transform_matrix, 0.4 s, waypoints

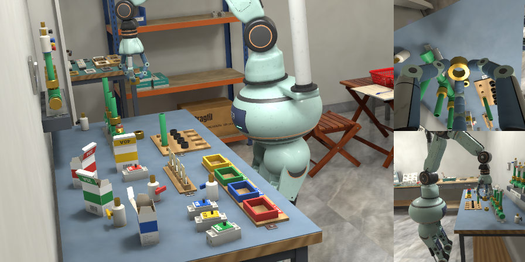R 436 -179 185, 0 -1 -100, -65 76 0, 33, tips 0 -25 146, 20 12 146, -22 13 146. Base. Camera 714 1767 574, -24 -92 -30, -96 27 -8
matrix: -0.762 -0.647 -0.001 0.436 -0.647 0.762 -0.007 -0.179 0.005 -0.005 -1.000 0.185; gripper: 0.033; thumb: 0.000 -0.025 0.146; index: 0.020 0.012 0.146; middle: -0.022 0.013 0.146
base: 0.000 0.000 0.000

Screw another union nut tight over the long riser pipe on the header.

matrix: -0.563 -0.826 0.000 0.551 -0.826 0.563 -0.003 -0.139 0.002 -0.001 -1.000 0.248; gripper: 0.019; thumb: 0.000 -0.014 0.142; index: 0.008 0.005 0.140; middle: -0.009 0.006 0.140
